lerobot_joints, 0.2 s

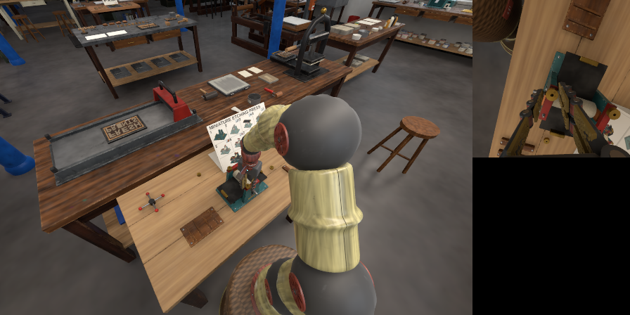R joints 18 -6 39 107 0 39 41, 442 -130 156, 0 0 -100, 85 53 0, 33. Torso joints 273. Base. Head -29 48. Camera 45 152 902, 58 -32 -75, -48 -88 0
{"j1.pos": 17.7, "j2.pos": -5.8, "j3.pos": 39.3, "j4.pos": 107.5, "j5.pos": 0.0, "j6.pos": 38.7, "j7.pos": 40.5, "grip.pos": 25, "t1.pos": 272.6, "forward.pos": 0.0, "left.pos": 0.0, "turn_left.pos": 0.0, "pan.pos": -28.7, "tilt.pos": 48.3}

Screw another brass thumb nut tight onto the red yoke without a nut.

{"j1.pos": 17.8, "j2.pos": -5.7, "j3.pos": 39.1, "j4.pos": 107.4, "j5.pos": 0.1, "j6.pos": 38.9, "j7.pos": 12.9, "grip.pos": 25, "t1.pos": 272.6, "forward.pos": 0.2, "left.pos": 0.1, "turn_left.pos": 0.0, "pan.pos": -28.6, "tilt.pos": 48.3}
